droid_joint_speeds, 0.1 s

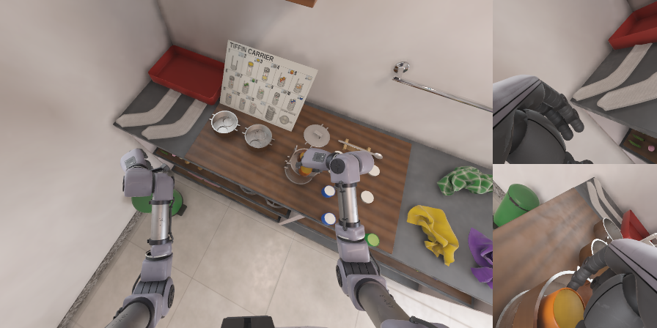R joints 6 14 107 42 -86 -60, 474 -257 130, 16 -7 -98, 41 91 0, 29, tips 15 15 124, 23 74 126, 5 45 64, -12 42 57, -28 39 52. L joints 0 6 106 -26 -64 39, 498 379 175, 20 15 -97, -80 -55 -25, 32, tips 15 -23 124, 23 -71 125, 5 -70 125, -13 -70 122, -33 -71 109. Torso joints 569. Base. Camera 216 -2 856, 36 -1 -93, -3 -100 0

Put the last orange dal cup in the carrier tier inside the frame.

[-0.01, -0.05, -0.15, -0.03, 0.12, -0.12, 0.85, 0.000, 0.000, 0.000, 0.000, 0.000, 0.000, 0.000, 0.000, 0.000, 0.000, 0.000, 0.000, 0.000, 0.000, 0.000, 0.00, 0.00, 0.00, 0.00, 0.00, 0.00, 0.66, 0.000, 0.000, 0.000, 0.000, 0.000, 0.000, 0.000, 0.000, 0.000, 0.000, 0.000, 0.000, 0.000, 0.000, 0.000, 0.000, 0.000, 0.000, 0.00]
